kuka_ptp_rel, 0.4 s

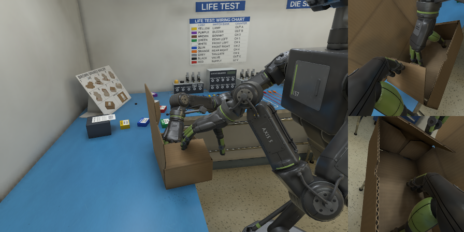R joints 50 15 -40 74 63 -76 -36, 553 -30 916, 2 2 -100, 32 95 2, 96, tips 16 -7 124, 21 106 124, 4 104 126, -13 107 122, -27 103 103. L joints 37 15 -22 120 30 -104 12, 474 102 1026, 6 -2 -100, -89 45 -7, 96, tips 15 12 123, 20 -108 123, 4 -106 125, -13 -106 122, -28 -104 102. Torso joints 464. Base. Camera 589 655 1365, -4 -93 -38, -100 6 -4

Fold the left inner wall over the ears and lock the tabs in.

R: GRIP(95.6)
R: SET_thumb({thumb_x -0.3, thumb_y -1.2, thumb_z -1.1})
R: SET_middle({middle_x 0.1, middle_y 2.6, middle_z -1.1})
L: PTP_REL {A1 1.39, A2 3.58, A3 2.81, A4 -11.63, A5 18.22, A6 7.89, A7 -23.08}
L: GRIP(95.5)
L: SET_index({index_x 0.5, index_y 2.1, index_z 0.4})
